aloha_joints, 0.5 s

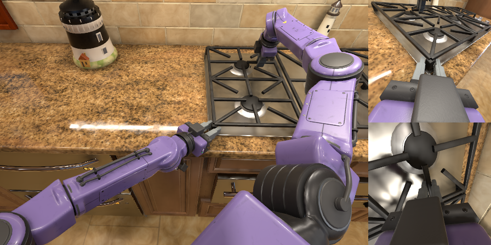R joints 124 78 40 45 78 76 79, 437 -812 42, 19 -28 -94, 67 -66 34, 12. L joints 81 -21 71 69 -2 3 -91, 343 -405 27, 0 -95 -31, -100 0 0, 25. Torso joints 744. Camera 109 -57 541, 47 -44 -77, -69 -73 0
[1.414, -0.372, 1.237, 1.211, -0.033, 0.054, -1.596, 0.27, 2.167, 1.364, 0.702, 0.779, 1.364, 1.327, 1.373, 0.13, 0.744]

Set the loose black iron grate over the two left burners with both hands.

[1.416, -0.369, 1.235, 1.216, -0.032, 0.054, -1.594, 0.51, 2.141, 1.357, 0.703, 0.768, 1.380, 1.304, 1.387, 0.34, 0.744]
